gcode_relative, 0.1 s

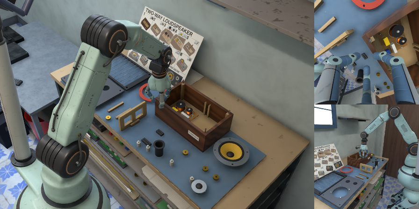R 473 93 147, 1 0 -100, 46 -89 1, 35, tips 0 -26 146, 22 13 147, -22 13 146. Base. Camera -233 -644 1115, 49 52 -70, 73 -68 0

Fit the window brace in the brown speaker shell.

G91 G1 X-17.5 Y16.0 Z-1.3 A-0.1 B0.2 C-5.7 S36.1
M100 (middle) -1.2 0.0 0.9
